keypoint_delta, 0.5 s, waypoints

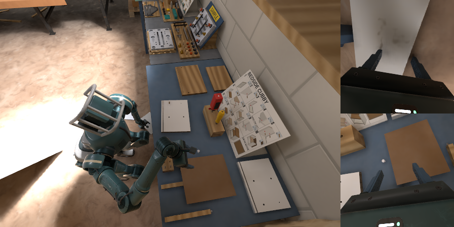R 103 767 228, 57 82 3, 7 -1 -100, 80. L -272 1681 881, 26 94 24, -70 35 -63, 80. Base. Camera 1712, 1 85 53, 100 -1 0

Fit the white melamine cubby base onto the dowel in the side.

R500500500 L504506502499500501499500501 B500500500
